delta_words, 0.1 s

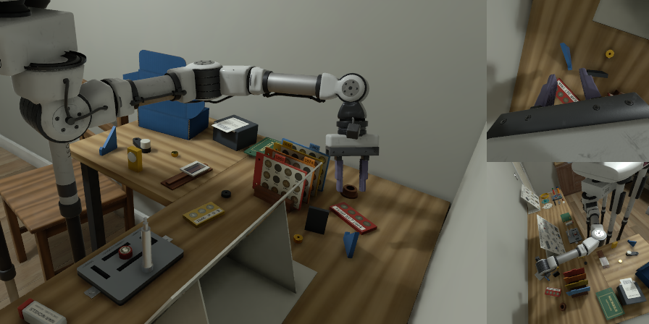R 290 454 759, 10 93 -36, -99 11 1, 42. Base. Camera 606, 4 48 88, 100 -9 0

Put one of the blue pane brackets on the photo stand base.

R right 20 down 27 near 9 tipnear 4 cw 3 tipleft 5 B500500500
